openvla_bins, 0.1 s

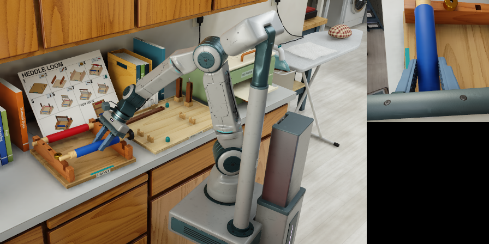R -309 83 1726, -60 79 13, -62 -56 54, 31. Base. Camera 1017, 5 -88 -47

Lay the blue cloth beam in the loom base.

128 134 131 128 128 128 48 128 128 128
